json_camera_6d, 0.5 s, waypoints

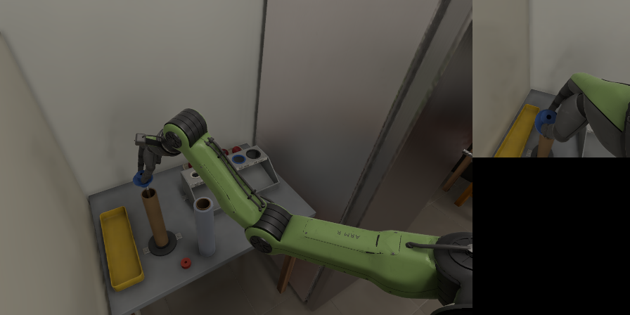R -239 40 668, -40 81 43, -46 -58 67, 12, tips 15 27 124, 15 65 125, 6 44 64, -10 42 57. Base. Camera 813, 2 -77 -64
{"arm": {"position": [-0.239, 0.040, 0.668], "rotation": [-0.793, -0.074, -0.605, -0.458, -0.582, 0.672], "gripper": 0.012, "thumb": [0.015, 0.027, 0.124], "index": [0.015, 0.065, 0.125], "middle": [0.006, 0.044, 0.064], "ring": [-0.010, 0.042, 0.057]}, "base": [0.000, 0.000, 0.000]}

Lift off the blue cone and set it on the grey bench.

{"arm": {"position": [-0.221, 0.130, 0.630], "rotation": [-0.724, 0.003, -0.690, -0.586, -0.530, 0.612], "gripper": 0.000, "thumb": [0.016, 0.038, 0.122], "index": [0.016, 0.055, 0.122], "middle": [0.006, 0.045, 0.063], "ring": [-0.010, 0.043, 0.056]}, "base": [0.000, 0.000, 0.000]}
